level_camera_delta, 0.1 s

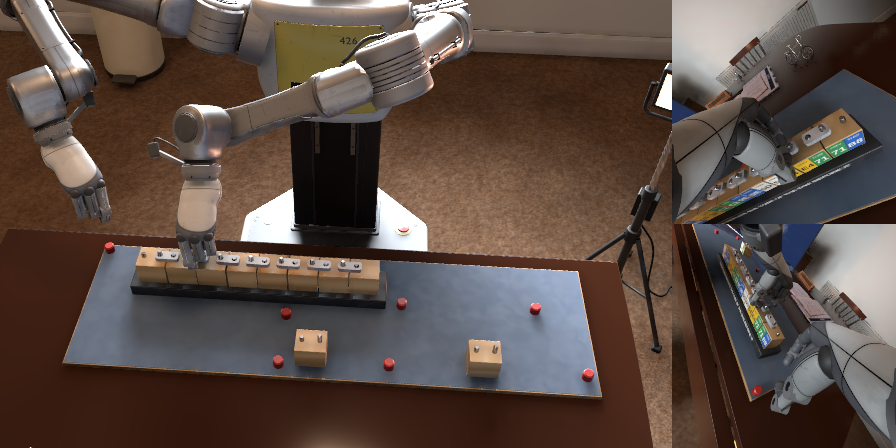R -426 1001 980, 3 100 -4, 59 -4 -81, 15, tips 16 28 122, 18 73 124, 7 47 80, -11 44 71. L -239 1033 899, 0 100 -5, 1 5 100, 5, tips 17 -35 122, 19 -64 124, 7 -49 68, -11 -47 60. Base. Camera 1116, 0 72 69, 100 -1 0

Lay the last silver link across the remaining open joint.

R500500500t500499500i500500500m500501499r500500500 L500505500500500500495t501493498i501506497m500501501r500500500 B500500500
